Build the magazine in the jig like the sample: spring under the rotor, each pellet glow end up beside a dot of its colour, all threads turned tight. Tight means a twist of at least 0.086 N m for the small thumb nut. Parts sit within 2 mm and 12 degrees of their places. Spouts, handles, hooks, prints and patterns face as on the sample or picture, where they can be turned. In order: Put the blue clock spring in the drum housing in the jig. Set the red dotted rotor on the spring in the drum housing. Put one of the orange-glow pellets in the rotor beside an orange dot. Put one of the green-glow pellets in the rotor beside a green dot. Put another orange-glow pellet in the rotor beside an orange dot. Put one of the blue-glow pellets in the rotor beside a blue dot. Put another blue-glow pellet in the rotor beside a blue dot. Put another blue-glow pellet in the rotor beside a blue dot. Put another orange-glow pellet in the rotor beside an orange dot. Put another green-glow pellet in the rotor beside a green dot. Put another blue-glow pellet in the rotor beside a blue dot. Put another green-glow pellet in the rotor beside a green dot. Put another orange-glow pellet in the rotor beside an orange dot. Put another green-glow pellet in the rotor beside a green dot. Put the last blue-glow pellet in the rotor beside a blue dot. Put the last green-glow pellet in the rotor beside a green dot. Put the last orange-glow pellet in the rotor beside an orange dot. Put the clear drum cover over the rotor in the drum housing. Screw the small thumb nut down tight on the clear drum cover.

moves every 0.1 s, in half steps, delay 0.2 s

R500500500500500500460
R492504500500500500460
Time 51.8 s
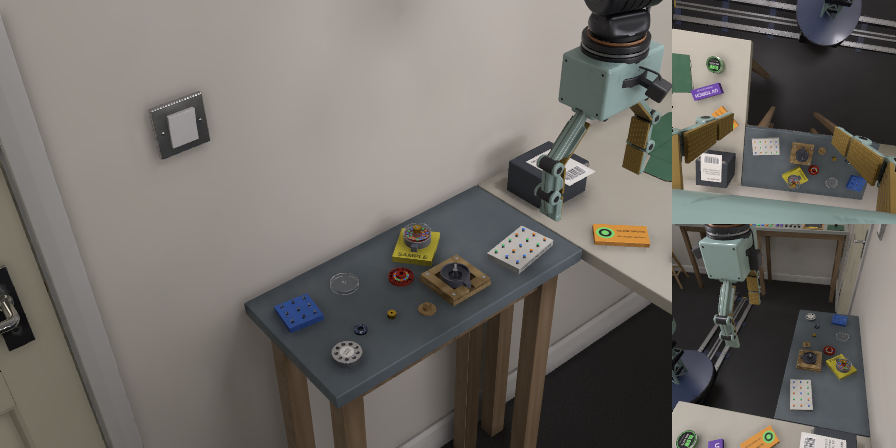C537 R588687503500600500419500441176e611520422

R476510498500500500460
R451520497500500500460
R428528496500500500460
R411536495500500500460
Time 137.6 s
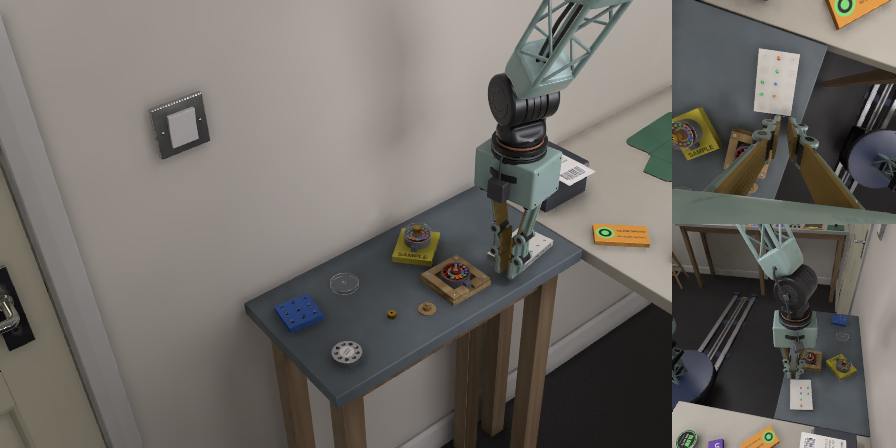C537 R563742529500600500571500429014e589565460

R500508500
R500506500
R500504500
hold
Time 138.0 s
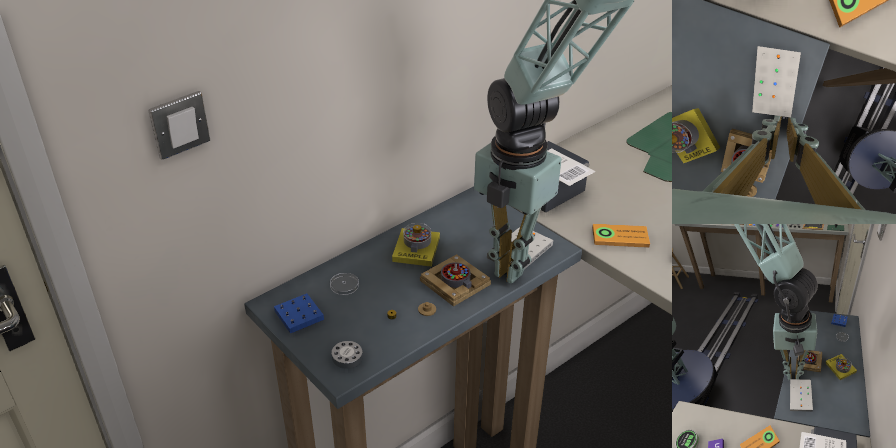C537 R563744529500600500571500429014e589567461

hold
R500502500500500500493
hold
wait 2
R500500500
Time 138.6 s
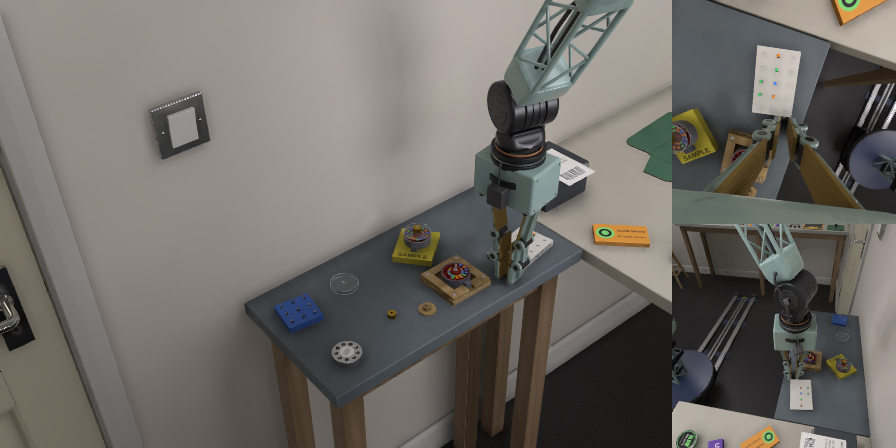C537 R563745529500600500571500429011e589567461

hold
R500500500500500500497
hold
hold
R500484500500510500500
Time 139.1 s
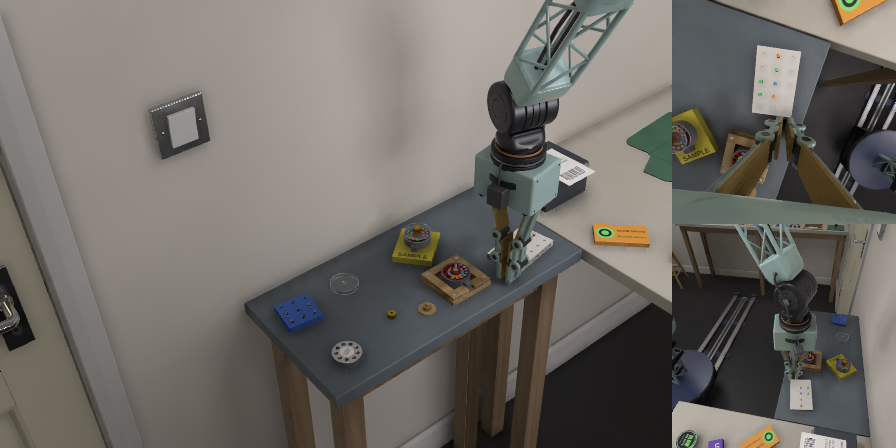C537 R563745529500600500571500429006e589567461

R497466500500524500500
R492448500500538500500
R479446501499546499500
R457454501499550499500
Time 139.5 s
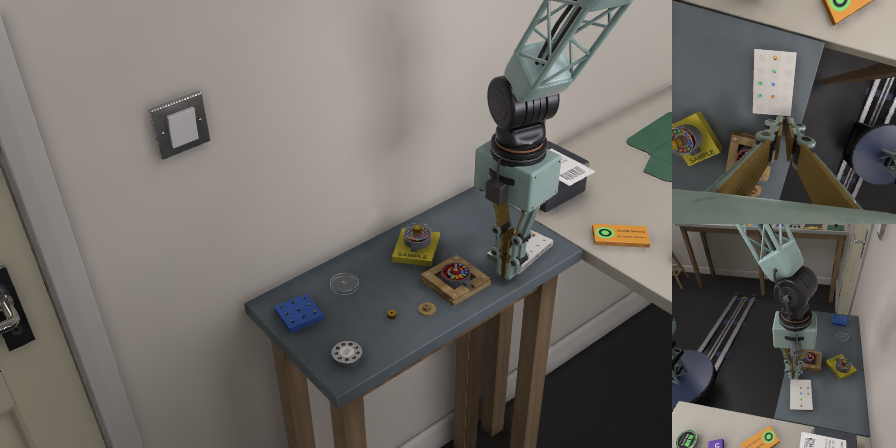C537 R563741529500600500565501424005e589565460

R436468499499552499500
R417486498500550500500
R402496498500550500500
R395500499500550500500
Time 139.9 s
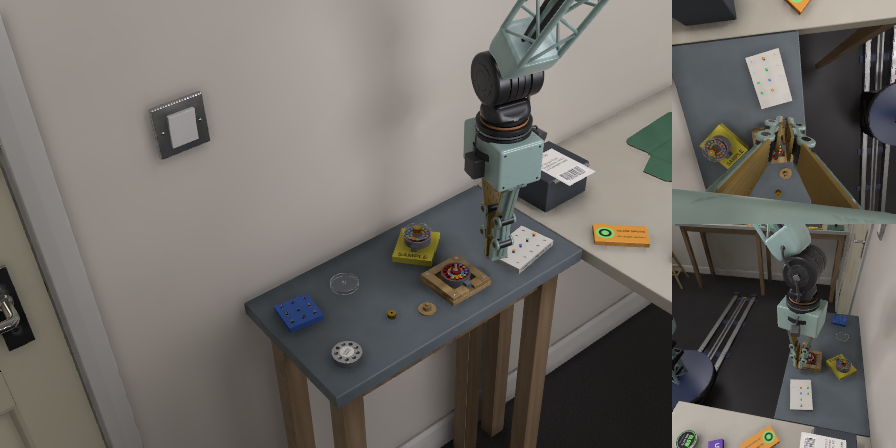C537 R555732529500600500533500405005e585560455

R394502500499550501500
R394500500500552503500
R395504499503552503500
R405510498503550503500
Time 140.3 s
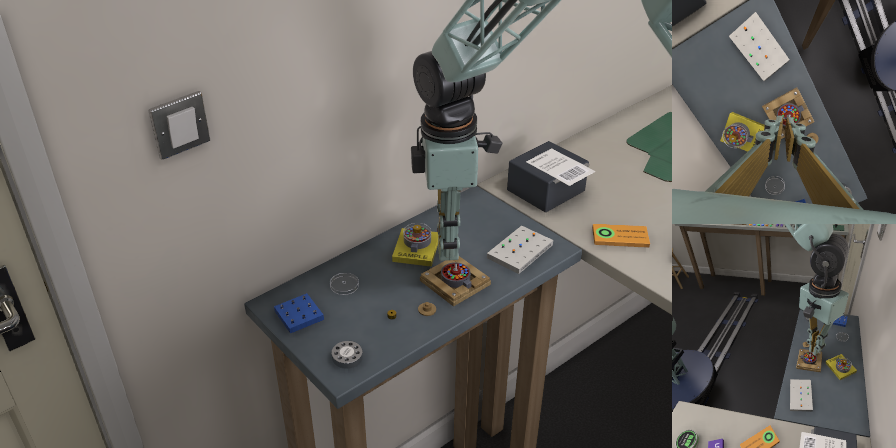C537 R533731529501600499495499400005e572566453

R419520498501550501500
R443538501500552503500
R465550500501550504500
R484548501503540503500
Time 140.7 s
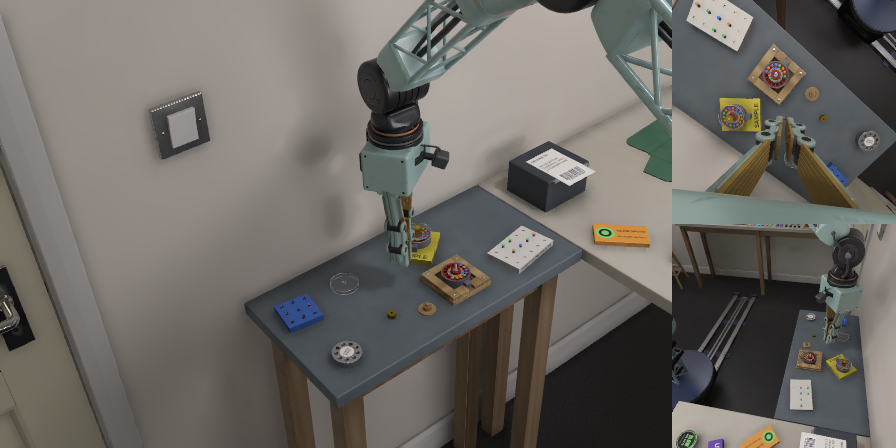C537 R513733529502600499458500409005e560574452

R497540500503528503500
R501526501503516503500
R503514500
R501508499
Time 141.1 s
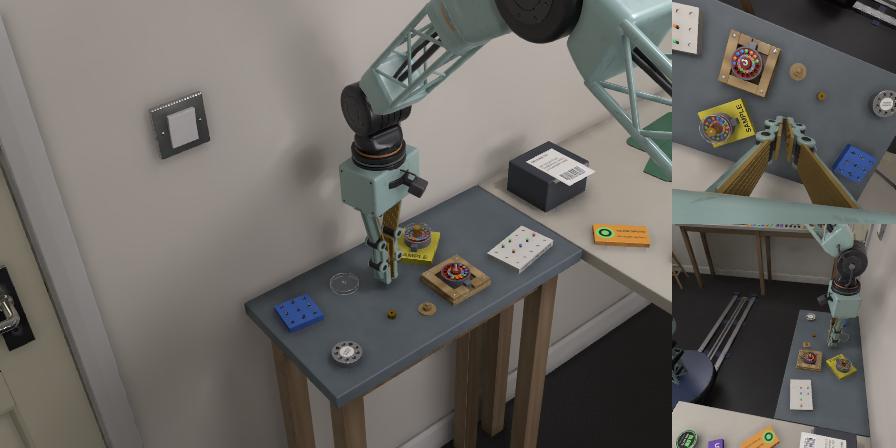C537 R507743529501600500432500427005e556582454

R500506500
hold
hold
hold
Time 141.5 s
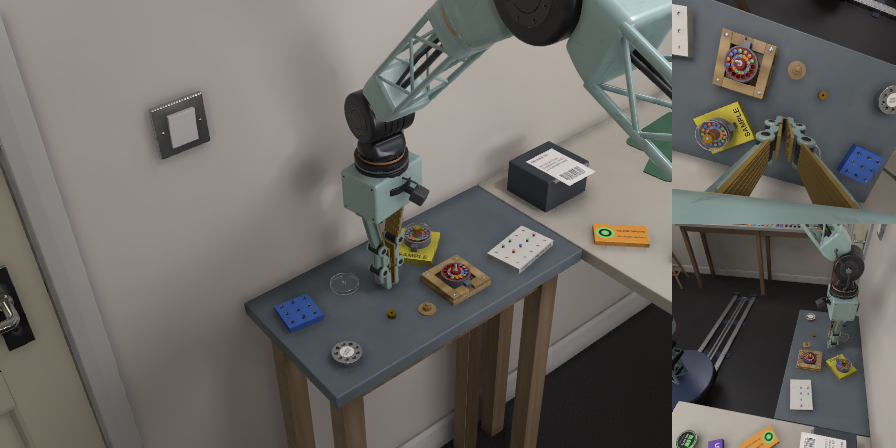C537 R508745529500600500430500428005e556583455

R500500500500500500505
hold
hold
hold
hold
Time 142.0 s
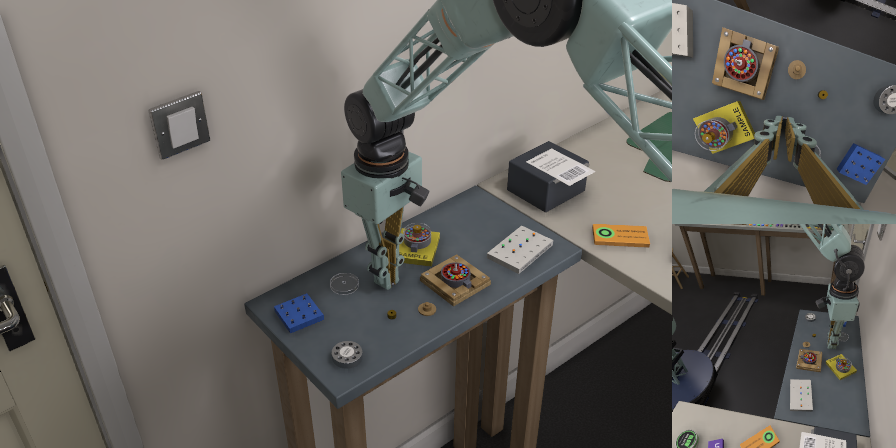C537 R508745529500600500430500428011e556583455

hold
R500496500
R501490501
R501486501
R500488500499496501500
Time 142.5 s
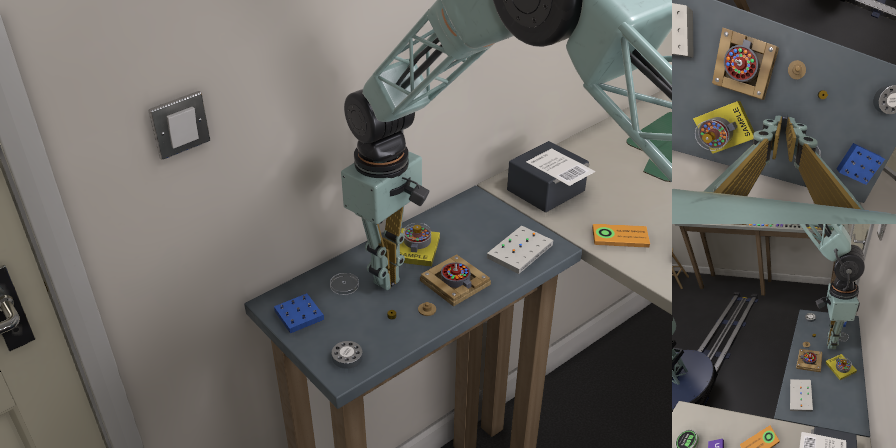C537 R508745529500600500430500428011e556582454

R501494499499476501500
R506498500500454500500
R507500502500438500500
R507500502500426500500
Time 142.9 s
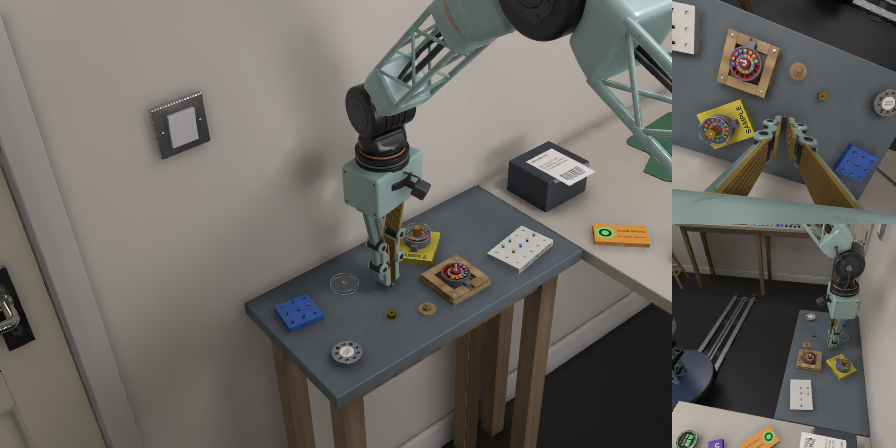C537 R508742529500600500436500423011e557581454

R508500500500420500500
R508500500500420500500
R508500500500422500500
R508500500500422500500
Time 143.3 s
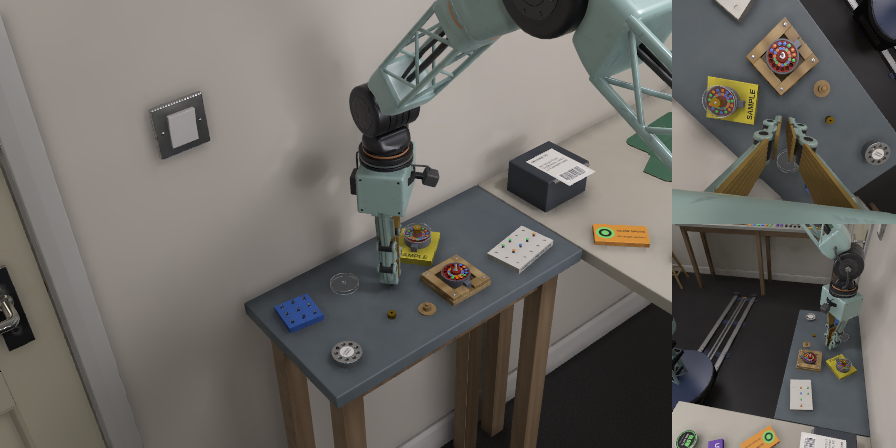C537 R509743529500600500476500403011e558581454

R508498500500420500500
R508500500500424500500
R507502499500434500500
R504502499500452500500
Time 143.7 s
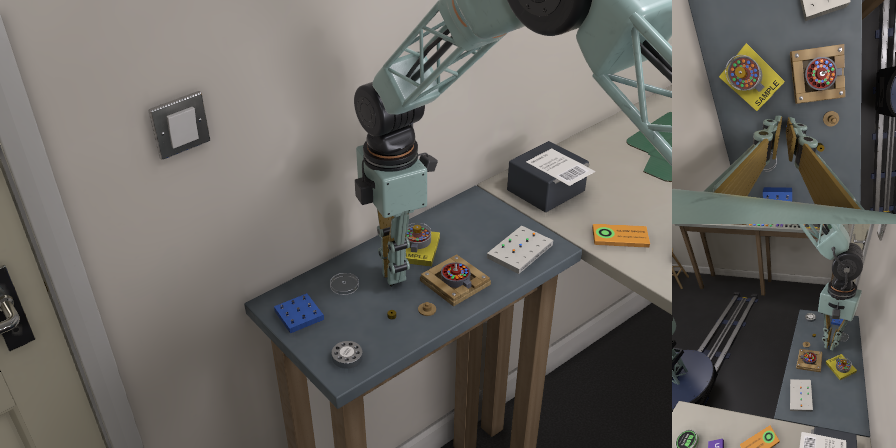C537 R511742529500600500542500409011e559580455

R503500500500476500500
hold
hold
hold
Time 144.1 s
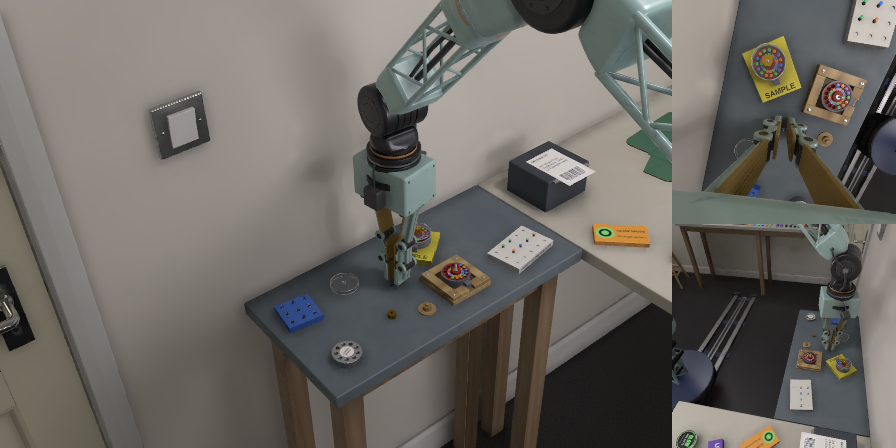C537 R513743529500600500572500431011e559579455

R500508500
R500514500
R500514500
R500506500
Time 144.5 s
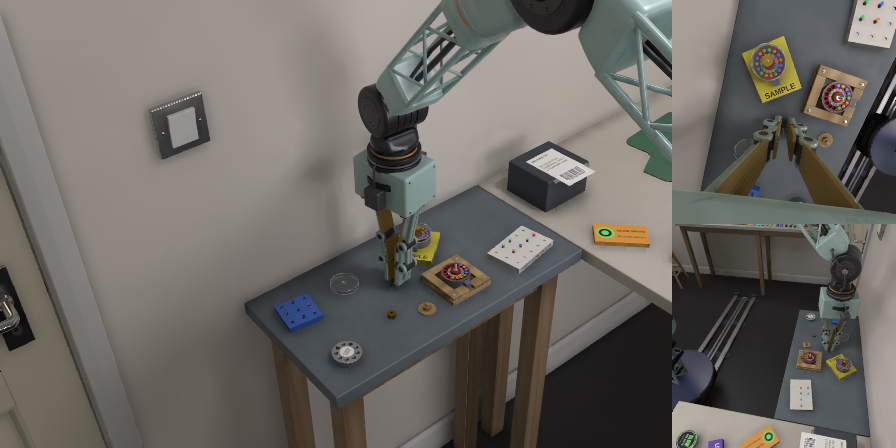C537 R513744529500600500572500430011e559580455

R500502500
R500502500500500500489
hold
hold
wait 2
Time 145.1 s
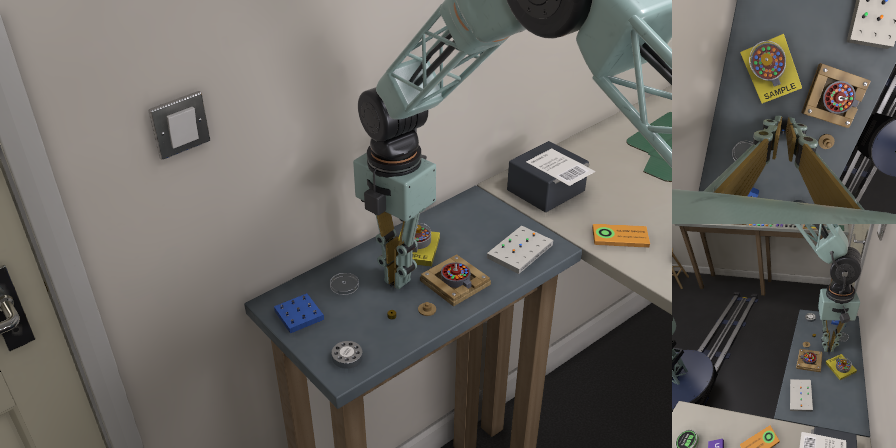C537 R513745529500600500572500430010e559581456

hold
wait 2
R500492500
R499484499503500497500
R497482497512500489500
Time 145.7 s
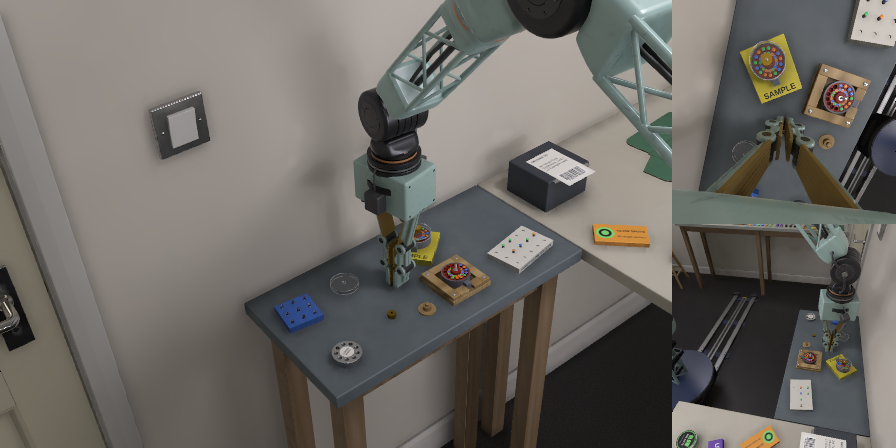C537 R513745529500600499572500430003e559581456

R496484496522500480500
R495488494527500473500
R495490494528500471500
R494496497528500471500
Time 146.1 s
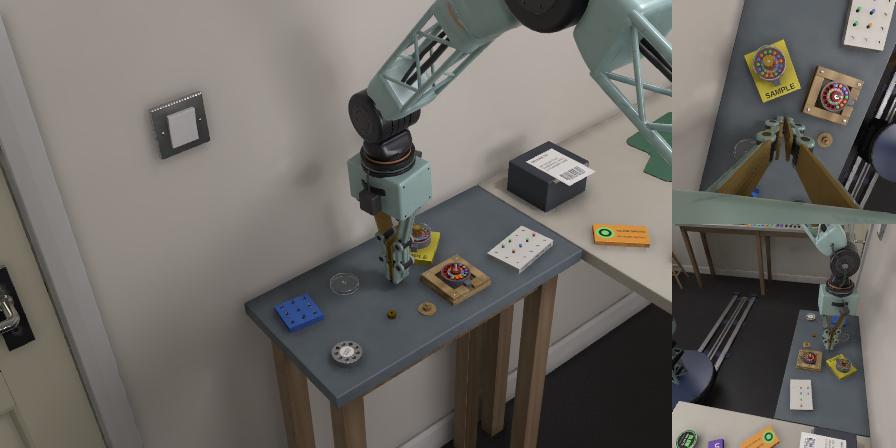C537 R512742529504600504572500430003e556577451

R493498495530500470500
R493502495531500472500
R493502495531500472500
R495504494528500471500
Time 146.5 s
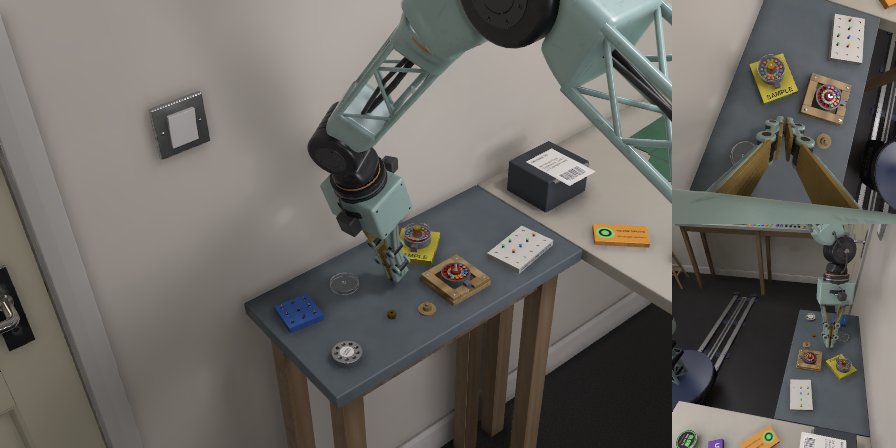C537 R511740528524594525572500430003e544578443

R495504494528500471500
R495504494531500472500
R493504495531498472500
R493506495531498472500
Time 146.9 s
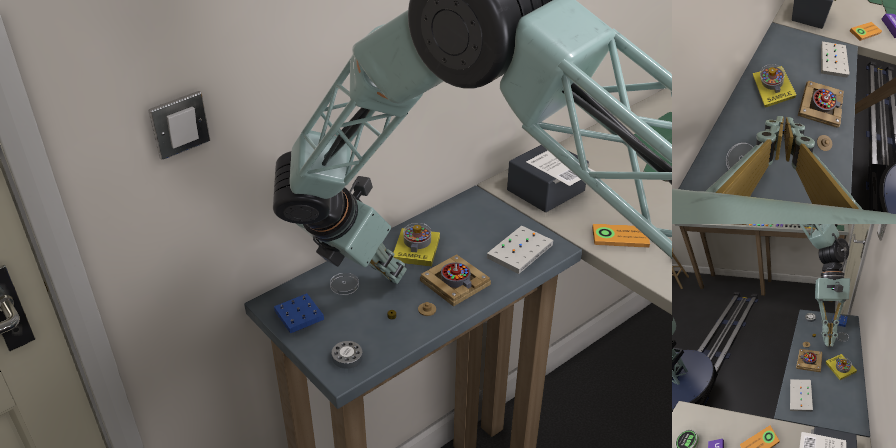C537 R510741527541581541572499430003e532585436

R493506495531500472500
R495506494529500473500
R495506494528500474500
R496504498519500482500
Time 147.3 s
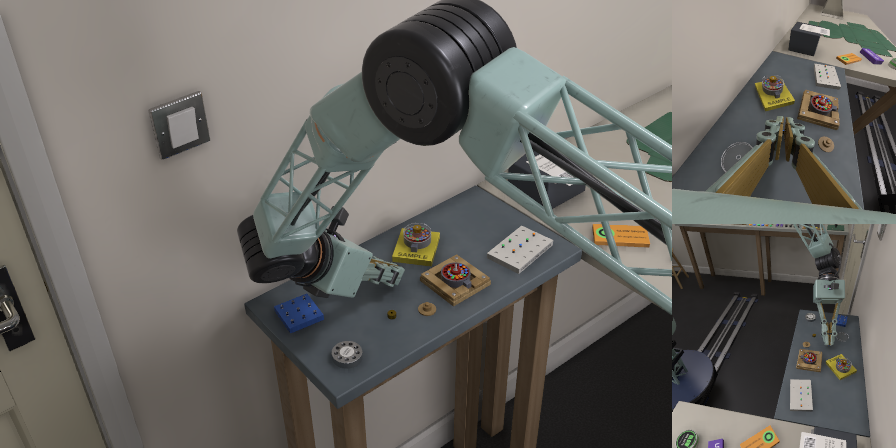C537 R509742526555562556572500431003e519597430

hold
R501502499
hold
hold
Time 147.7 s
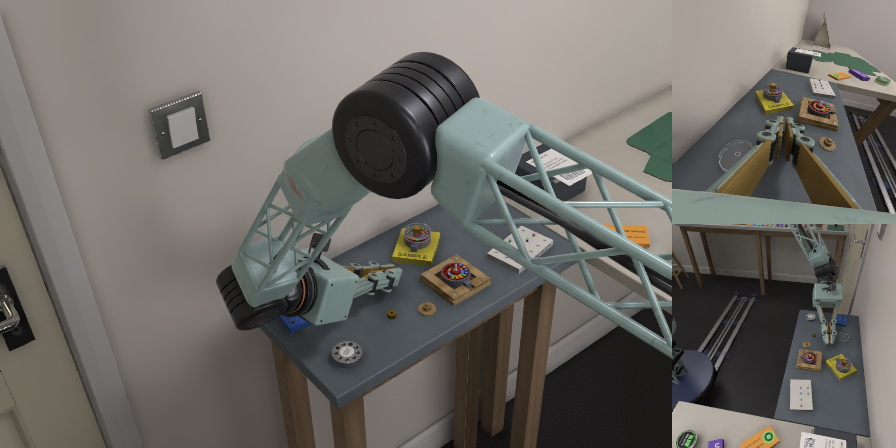C537 R508743525562547563572499430003e513609428

hold
hold
R500504500
R500508500
hold
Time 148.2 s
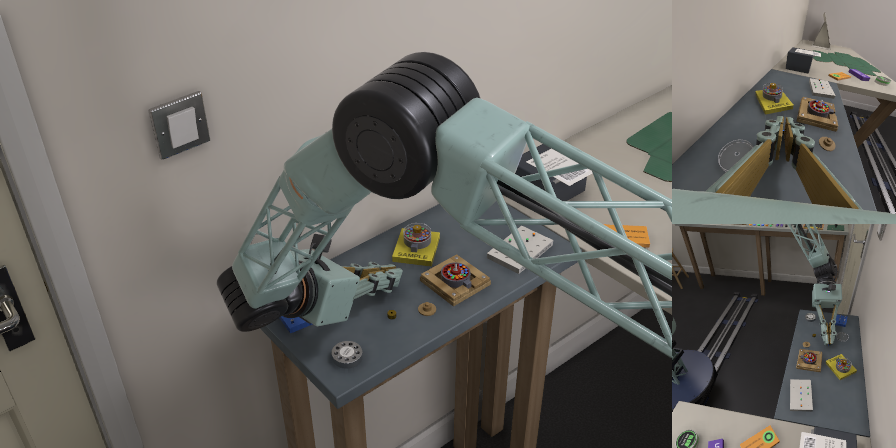C537 R508743525562547563572500430003e513609428

R500504500
hold
hold
R500504500
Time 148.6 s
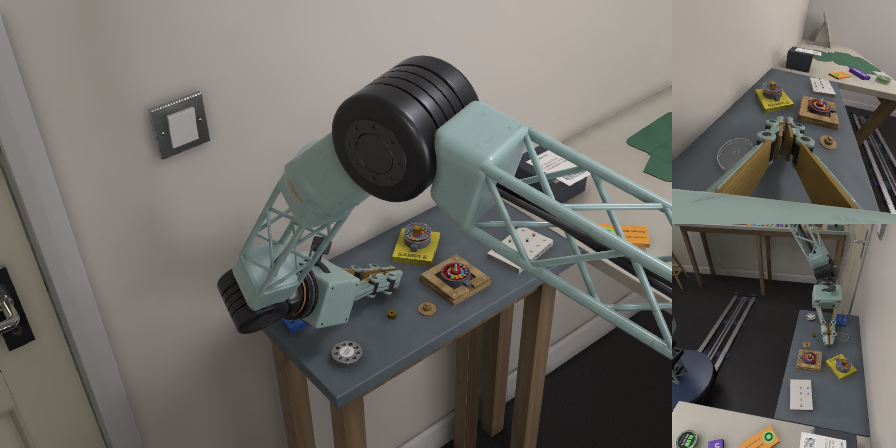C537 R508744525562547563572500430003e512610428

hold
R500500500
hold
hold
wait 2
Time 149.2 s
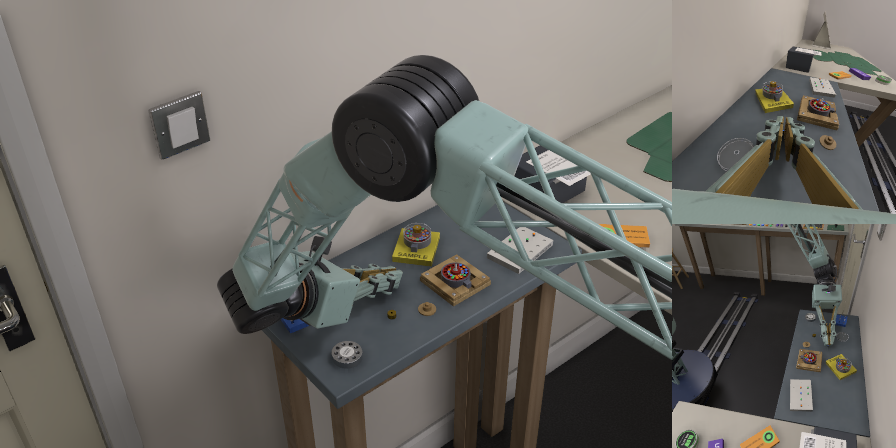C537 R508744525562547563572500430003e512610428

hold
R500500500500500500510
R500500500500500500503
hold
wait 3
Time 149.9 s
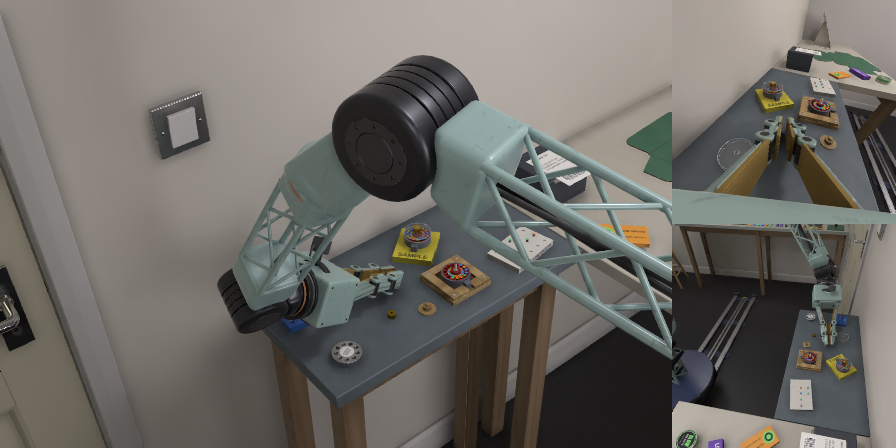C537 R508744525562547563572500430008e512610428

R500496500503498500500
R499490501
R499482501
R500480500499502501500
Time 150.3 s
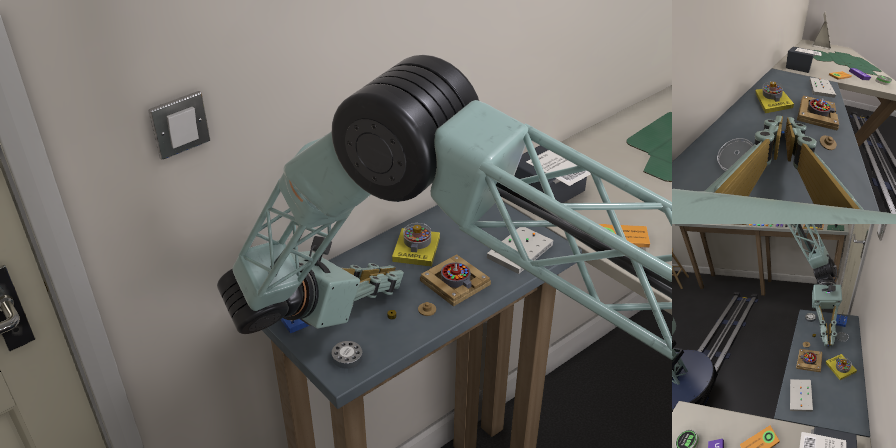C537 R508744525561547564572500431008e512609428

R501484499490502509500
R500492500479500519500
R503494500474500524500
R500498500471500527500
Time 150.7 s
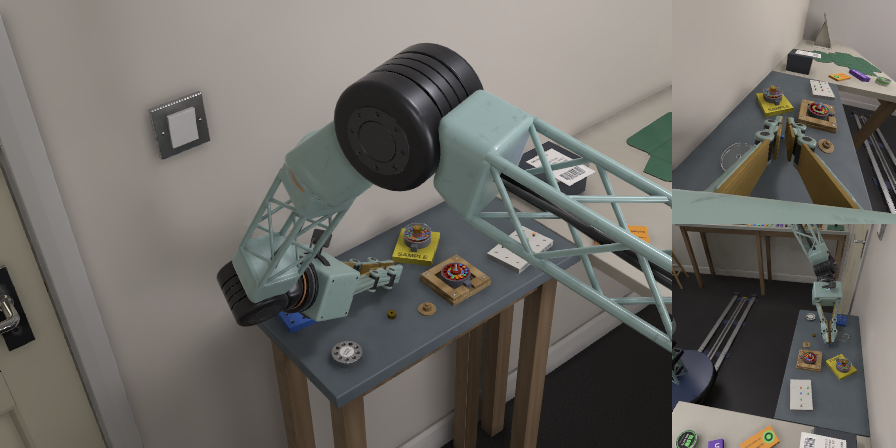C537 R508740525560550563572501431008e514604428

R500500500471500527500
R500500500471500527500
R500500500471500527500
R500500500469500528500
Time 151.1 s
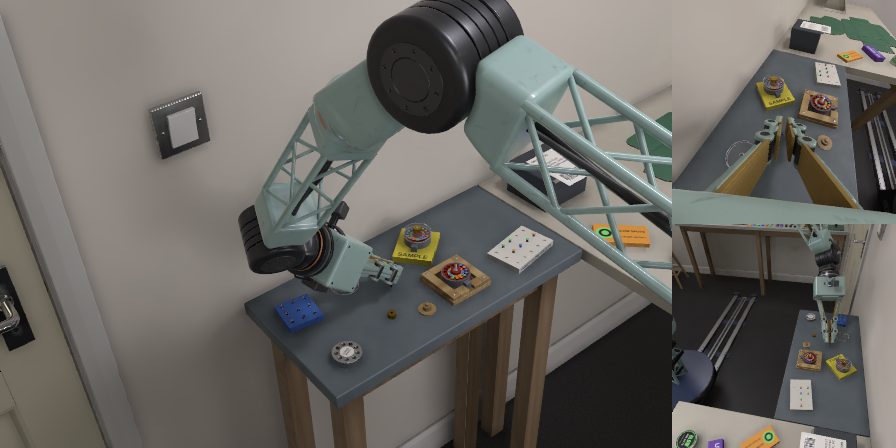C537 R508740525549570552572501431008e524590431

R500500500469500528500
R501502501469500528500
R500504500471500527500
R500504500471500527500
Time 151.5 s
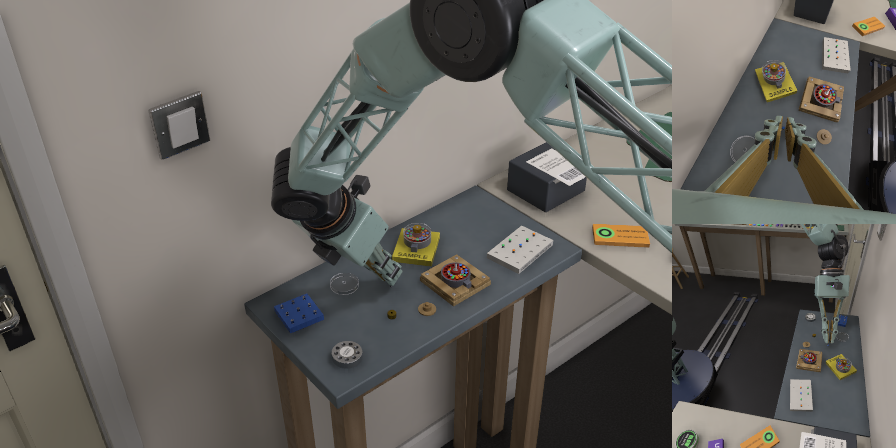C537 R508740525535586536572500431008e535580436

R500504500471500527500
R501504501469500528500
R500504500469500528500
R499506501473500527504
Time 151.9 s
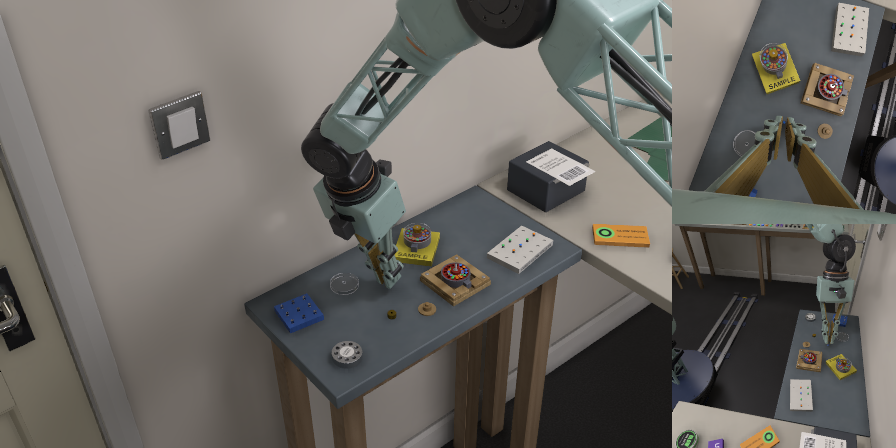C537 R508741524518597518572500431008e546576443

R500502500482500519500
R500500500
hold
hold
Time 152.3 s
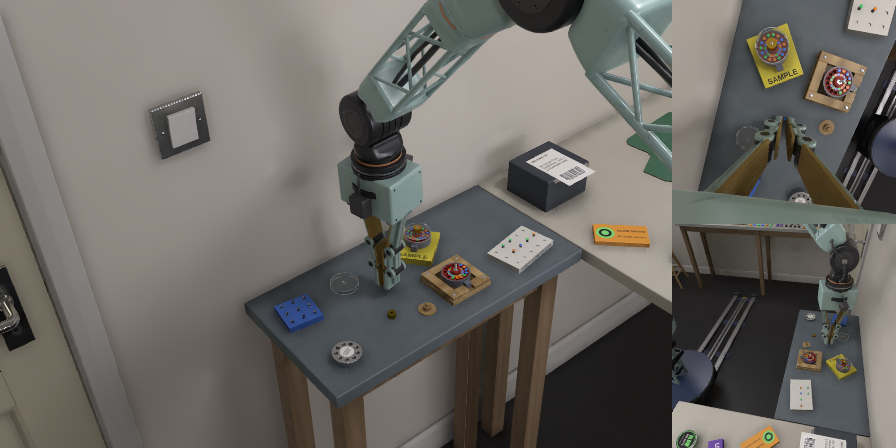C537 R508741525502600502572500431011e555577451

hold
hold
hold
R500504500
